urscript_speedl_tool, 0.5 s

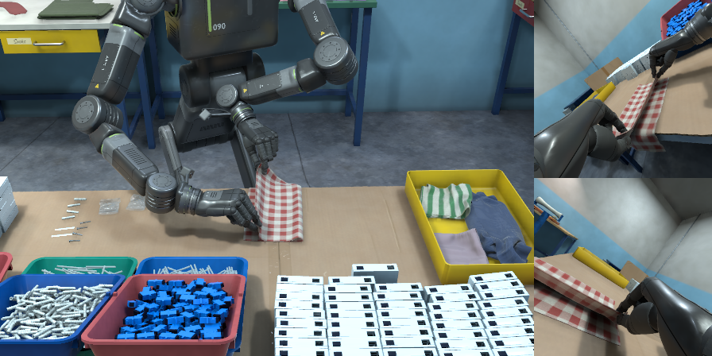R -36 773 1028, 65 75 -8, 74 -66 -14, 0, tips 11 42 124, 19 52 126, 6 45 63, -10 43 56, -22 42 51. L -20 772 1264, 20 90 -38, -54 42 73, 0, tips 15 -40 123, 16 -54 124, 7 -45 63, -10 -43 56, -22 -42 51. Base. Camera 808, -1 53 85, 100 1 0

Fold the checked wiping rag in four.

speedl(in_tool([0.001, 0.001, 0.003, 0.00, 0.00, 0.00]), a=5) # right
rq_move(255) # right
set_thumb([0.000, 0.000, 0.000]) # right
set_index([0.000, 0.000, 0.000]) # right
set_middle([0.000, 0.000, 0.000]) # right
set_ring([0.000, 0.000, 0.000]) # right
set_little([0.000, 0.000, 0.000]) # right
speedl(in_tool([-0.003, -0.001, 0.001, 0.00, 0.00, 0.00]), a=5) # left
rq_move(255) # left
set_thumb([0.000, 0.000, 0.000]) # left
set_index([0.000, 0.000, 0.000]) # left
set_middle([0.000, 0.000, 0.000]) # left
set_ring([0.000, 0.000, 0.000]) # left
set_little([0.000, 0.000, 0.000]) # left
set_base([0.000, 0.000, 0.000])
